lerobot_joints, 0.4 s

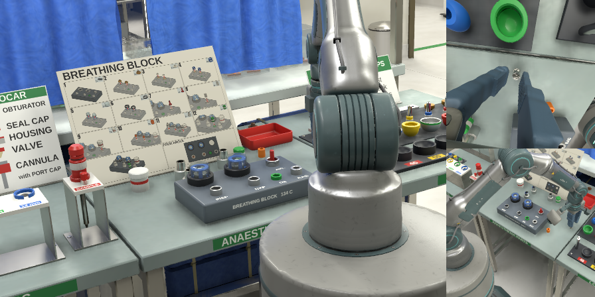R joints 23 47 90 0 43 -110, 593 -242 42, 0 0 -100, -100 6 0, 24. Torso joints 161. Base. Camera -941 559 673, 89 -31 -34, -35 -93 -6
{"j1.pos": 23.3, "j2.pos": 46.6, "j3.pos": 89.8, "j4.pos": 0.1, "j5.pos": 43.4, "j6.pos": -109.6, "grip.pos": 26, "t1.pos": 160.6, "forward.pos": 0.0, "left.pos": 0.0, "turn_left.pos": 0.0}

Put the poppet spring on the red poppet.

{"j1.pos": 23.3, "j2.pos": 48.4, "j3.pos": 89.7, "j4.pos": 0.1, "j5.pos": 41.7, "j6.pos": -109.7, "grip.pos": 26, "t1.pos": 160.6, "forward.pos": -0.1, "left.pos": 0.0, "turn_left.pos": 0.0}
